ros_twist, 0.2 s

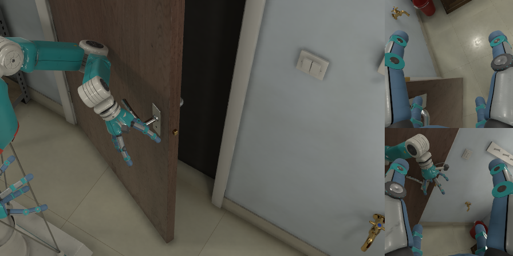R 340 9 1259, 33 94 -7, 88 -33 -34, 126, tips 0 -73 123, 72 0 123, 0 72 123, -72 0 123. L 448 329 1080, 65 -1 -76, 23 -95 21, 126, tips 0 72 123, 73 0 123, 0 -73 123, -73 0 123. Camera 975 -364 2633, -23 46 -86, 86 52 4

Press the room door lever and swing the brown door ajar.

right_twist: {linear: {x: 0.000, y: 0.000, z: 0.000}, angular: {x: 0.00, y: 0.00, z: 0.00}}
right_gripper: {position: 0.126}
right_thumb: {thumb_x: 0.000, thumb_y: 0.000, thumb_z: 0.000}
right_index: {index_x: 0.000, index_y: 0.000, index_z: 0.000}
right_middle: {middle_x: 0.000, middle_y: 0.000, middle_z: 0.000}
right_ring: {ring_x: 0.000, ring_y: 0.000, ring_z: 0.000}
left_twist: {linear: {x: 0.067, y: -0.156, z: -0.020}, angular: {x: 0.00, y: 0.00, z: 0.00}}
left_gripper: {position: 0.126}
left_thumb: {thumb_x: 0.000, thumb_y: 0.000, thumb_z: 0.000}
left_index: {index_x: 0.000, index_y: 0.000, index_z: 0.000}
left_middle: {middle_x: 0.000, middle_y: 0.000, middle_z: 0.000}
left_ring: {ring_x: 0.000, ring_y: 0.000, ring_z: 0.000}
